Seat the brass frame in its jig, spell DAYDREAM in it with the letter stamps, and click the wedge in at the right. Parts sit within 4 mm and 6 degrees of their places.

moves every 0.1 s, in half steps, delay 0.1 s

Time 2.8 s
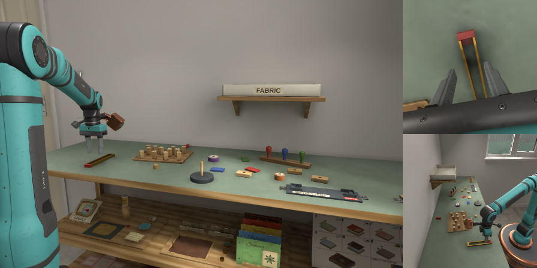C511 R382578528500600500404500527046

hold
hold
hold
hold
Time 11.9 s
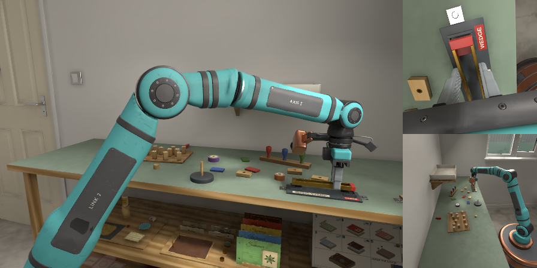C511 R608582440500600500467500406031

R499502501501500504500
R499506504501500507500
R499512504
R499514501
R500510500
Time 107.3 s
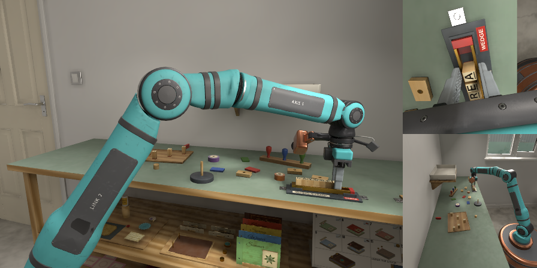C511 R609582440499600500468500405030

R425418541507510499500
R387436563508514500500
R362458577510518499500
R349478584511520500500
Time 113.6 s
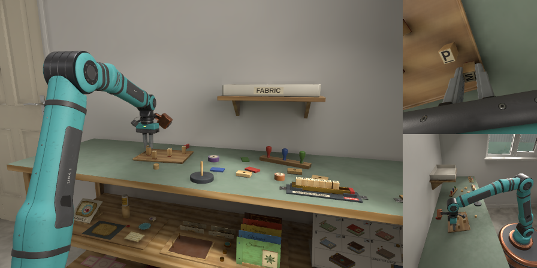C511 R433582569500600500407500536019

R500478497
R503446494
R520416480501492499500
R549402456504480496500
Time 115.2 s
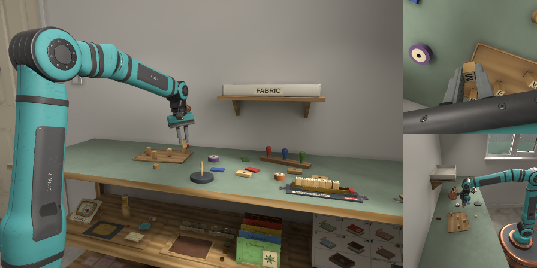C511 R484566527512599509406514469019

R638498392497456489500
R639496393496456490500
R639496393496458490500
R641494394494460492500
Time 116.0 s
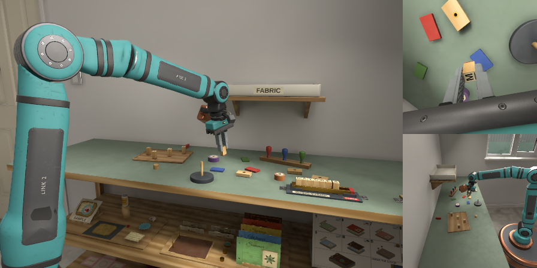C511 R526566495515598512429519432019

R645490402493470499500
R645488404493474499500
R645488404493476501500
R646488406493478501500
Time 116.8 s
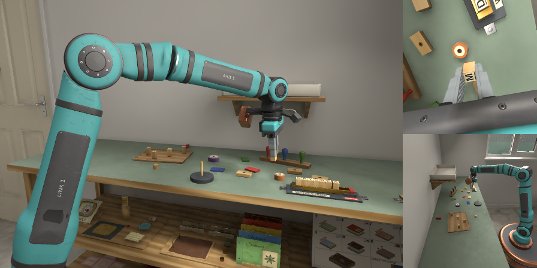C511 R569563467511599509450513415019

R648486410492482506500
R648488410492482506500
R648490410492482506500
R648496410492484509500
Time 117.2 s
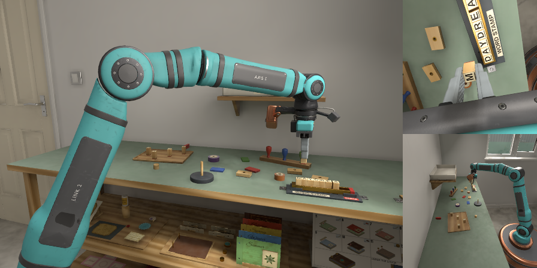C511 R591562454507600506458508410019

R639512413492484509500
R628538419492484509500
R594566436493488507500
R545586460
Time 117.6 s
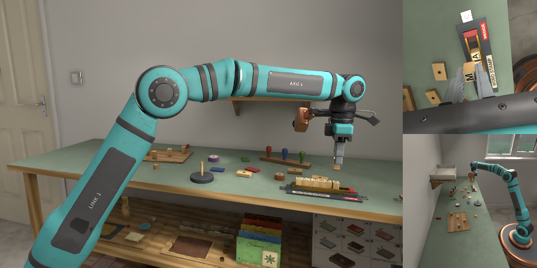C511 R612564441502600502465503406019

R507582484497496503500
R489556494
hold
hold
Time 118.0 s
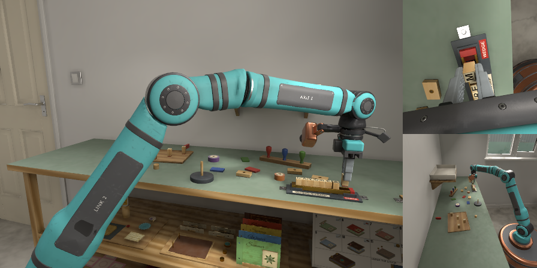C511 R615576438500600500468500405019

R497500500
R497498500
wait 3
R497496500
hold
hold
R492498500
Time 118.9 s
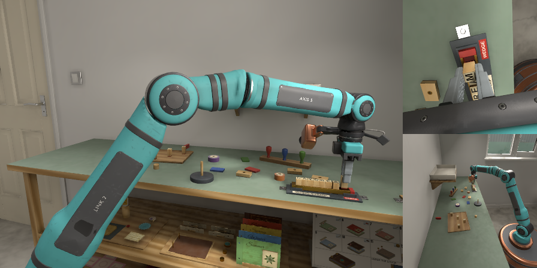C511 R615577438500600500468500405019

R489502500500498500500
R489508500
R492512500
R494516500
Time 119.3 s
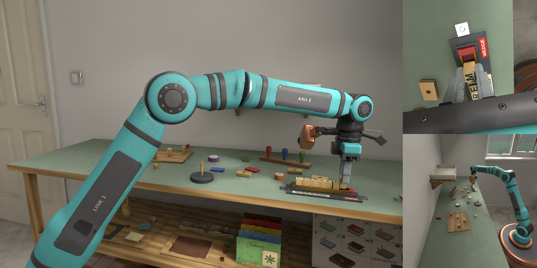C511 R613577439500600500468500405019

R494518500
R496518499
R496518499
R497514500
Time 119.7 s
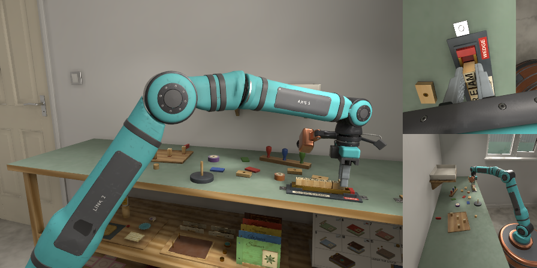C511 R613580439500600500468500405019

hold
hold
hold
R499498499500500500515
hold
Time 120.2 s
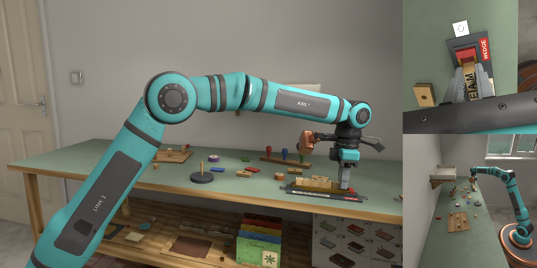C511 R613582439500600500469500405019

hold
hold
R496490499
R489464509500502497500
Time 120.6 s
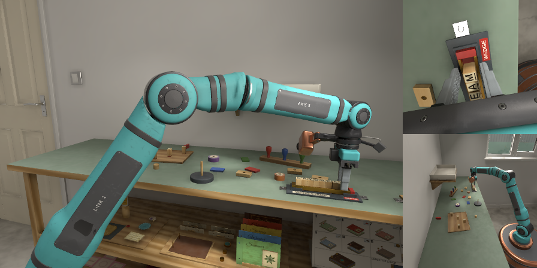C511 R613582439499600500469500405034

R476434521501504496500
R448426553503512494500
R419436585506518491500
R396460611506524489500
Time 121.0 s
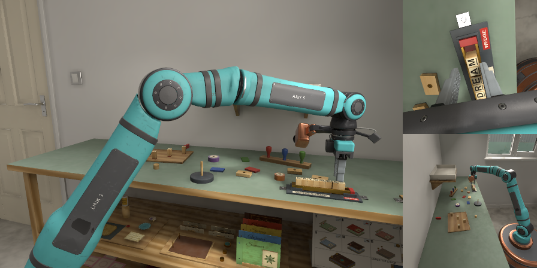C511 R609575443501600501466501406034

R382478625507526487500
R378492629508528486500
R376500631510528487500
R375506632513528487500
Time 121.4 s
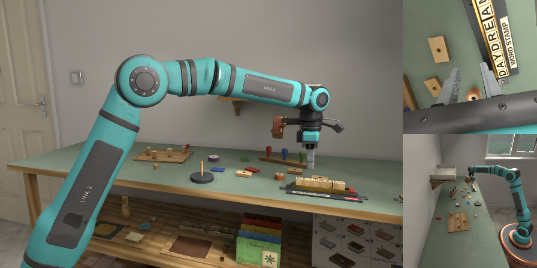C511 R593572461508600503454506412034

R375508632513528487500
R374508631514528489500
R375508632514530489500
R375510632514530489500
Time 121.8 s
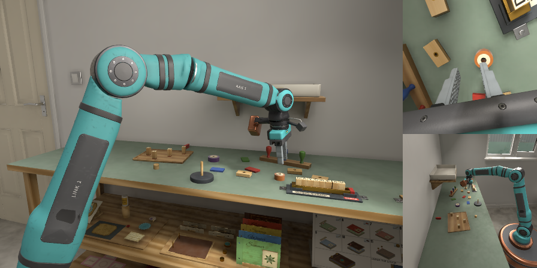C511 R575573481515599507442515420034

R375510632517532489500
R374510634518532490500
R374506634521534493500
R374506634523536494500
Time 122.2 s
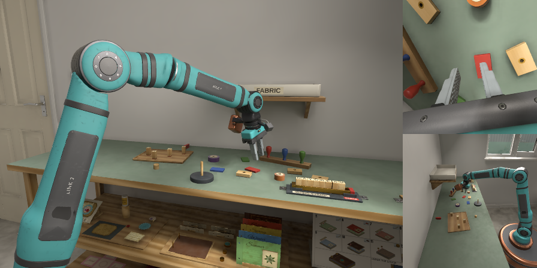C511 R557575501523597511431524432034

R375504635527538496500
R375504635528542497500
R376504637531544500500
R374502637534546503500
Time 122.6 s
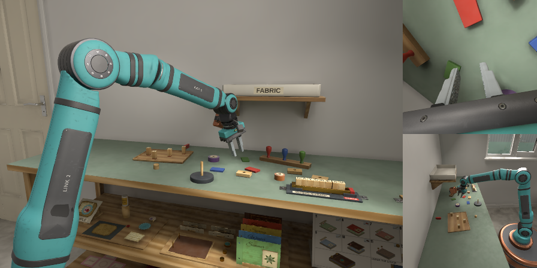C511 R539576521528594518420533451034

R375502638537546505500
R375500638540548508500
R375498638541550512500
R375498638544552515500
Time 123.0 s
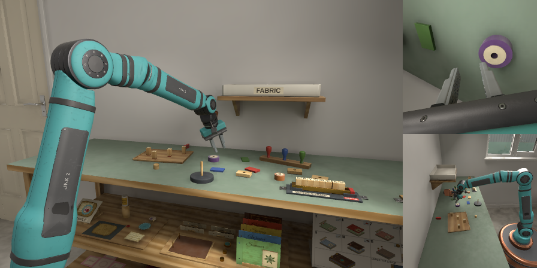C511 R521577542532591527410538478034

R375498641544554518500
R375498641547554521500
R375500641548554525500
R375502641548554528500
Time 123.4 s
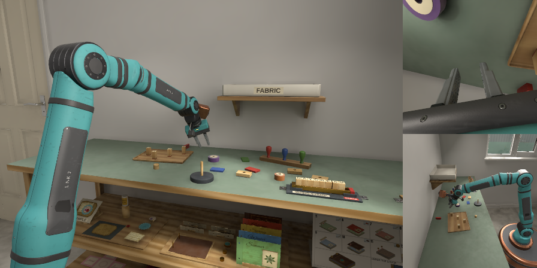C511 R503577563533587538406531512034

R376504639550552529500
R388512628547548529500
R403520609541540527500
R434520573528528520500
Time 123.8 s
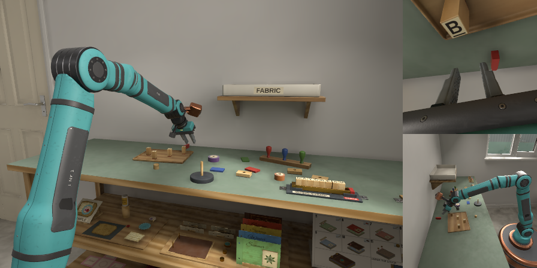C511 R486578583533580550410511542034

R462512541
hold
hold
R497498500
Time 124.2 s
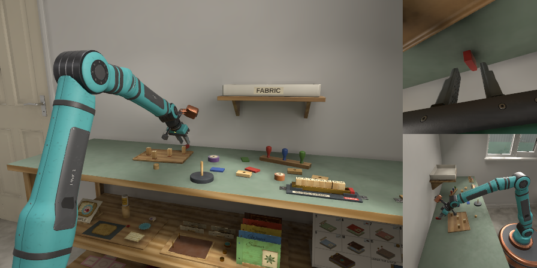C511 R480581590533578554414501551034

hold
R499500499
R499514499
R499528499
R499536499500502500500
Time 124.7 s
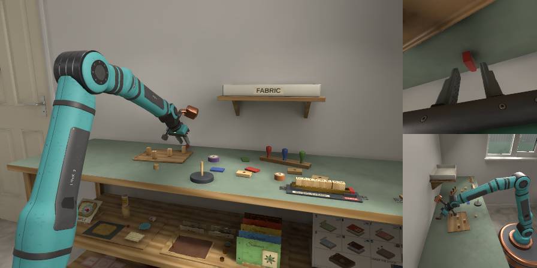C511 R479582590532578554414500551034

R499534499
R499522499
hold
R500504497
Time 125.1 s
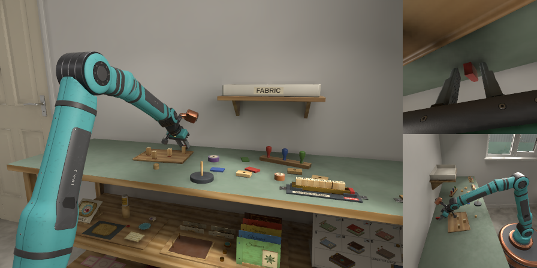C511 R479587590533578554414500552034

hold
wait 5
R501496499
hold
hold
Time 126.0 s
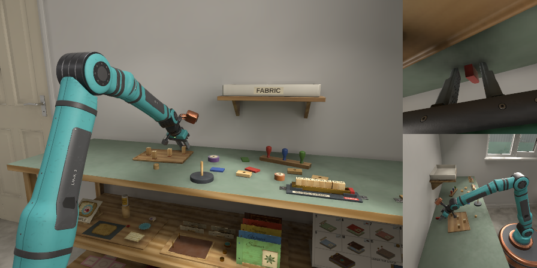C511 R480587590533578554414500552034

hold
hold
R499498499500500500466
hold
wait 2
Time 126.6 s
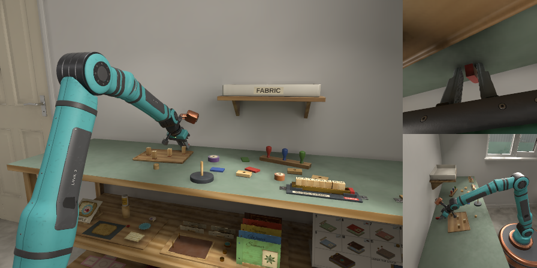C511 R480587590533578554414500552014

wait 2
R510488487503504503500
R527472467507512510500
R555458439513524518500
R581452412519534527500
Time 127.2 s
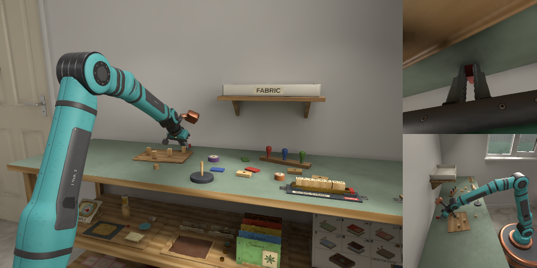C511 R481587589533578554415499553013

R600456393523542534500
R611460382526548537500
R614466376527550538500
R617468373527552538500
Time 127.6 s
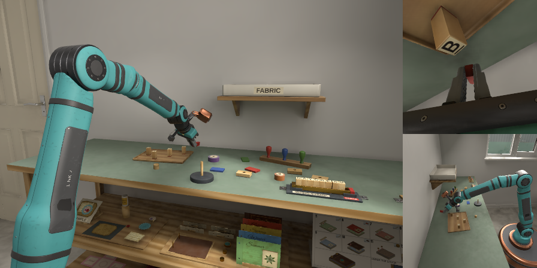C511 R494580575531577556428480567013

R617474373526550539500
R618472372526550539500
R617474373524550541500
R617472373524550541500
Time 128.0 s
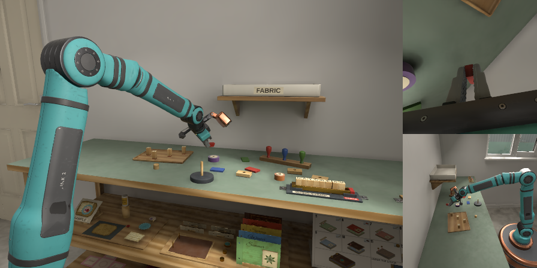C511 R511577557530575559453458578013

R617474373524550541500
R617476373526550542500
R617474373526550542500
R617474373526548542500
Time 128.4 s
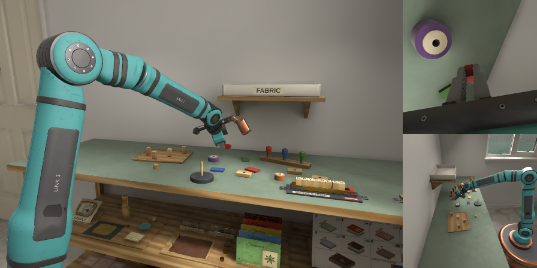C511 R528573538530574561485441579013

R617474373526548542500
R617474373524548544500
R617474373524548544500
R617474373524548544500
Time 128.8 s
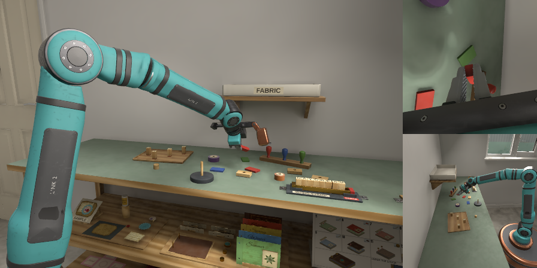C511 R546570520529572564518431570013

R617472373524546544500
R617472373523546545500
R615472372524546547500
R617474373524546547500
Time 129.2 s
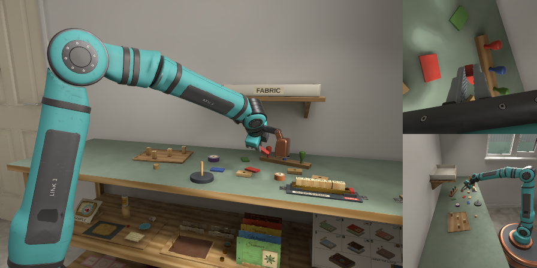C511 R563566501528570566549431553013

R617474373524546547500
R617472373524546547500
R617474373524544547500
R615474372523544548500
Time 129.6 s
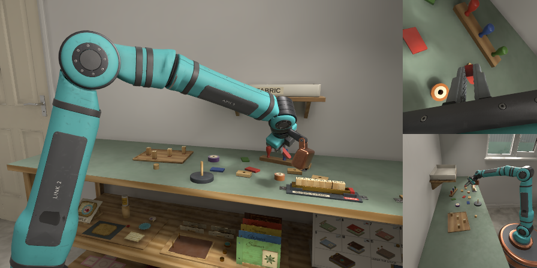C511 R581563483527568568575441529013

R615474372523544548500
R617476373523544548500
R615478372524544549500
R615482372524544549500
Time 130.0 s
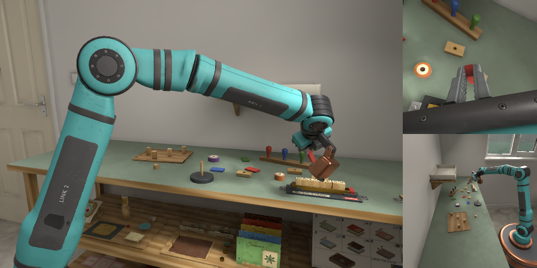C511 R598559464526566570591460504013

R608500373523544551500
R598526378523544551500
R569554402520536542500
R528580438514526528500
